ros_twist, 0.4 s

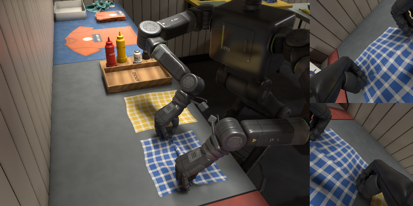R 500 49 15, 1 0 -100, 97 -23 1, 0, tips 15 32 124, 21 47 125, 4 47 125, -12 47 121, -28 49 109. L 580 238 14, 1 0 -100, -84 55 -1, 0, tips 16 -36 123, 21 -45 124, 4 -45 125, -12 -47 122, -28 -49 109. Base. Camera 997 601 688, -51 -64 -57, -78 62 0

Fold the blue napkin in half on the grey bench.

right_twist: {linear: {x: -0.003, y: 0.002, z: 0.035}, angular: {x: 0.00, y: -0.01, z: 0.01}}
right_gripper: {position: 0.000}
right_thumb: {thumb_x: 0.002, thumb_y: 0.013, thumb_z: -0.003}
right_index: {index_x: -0.001, index_y: -0.009, index_z: -0.005}
right_middle: {middle_x: -0.001, middle_y: -0.003, middle_z: -0.001}
right_ring: {ring_x: 0.000, ring_y: 0.000, ring_z: 0.000}
right_little: {little_x: 0.000, little_y: 0.000, little_z: 0.000}
left_twist: {linear: {x: -0.002, y: 0.002, z: 0.034}, angular: {x: -0.01, y: -0.01, z: -0.03}}
left_gripper: {position: 0.000}
left_thumb: {thumb_x: 0.000, thumb_y: -0.011, thumb_z: -0.004}
left_index: {index_x: -0.001, index_y: 0.007, index_z: -0.003}
left_middle: {middle_x: 0.001, middle_y: 0.002, middle_z: -0.001}
left_ring: {ring_x: 0.000, ring_y: 0.000, ring_z: 0.000}
left_little: {little_x: 0.000, little_y: 0.000, little_z: 0.000}
cmd_vel: {linear: {x: 0.000, y: 0.000}, angular: {z: 0.000}}
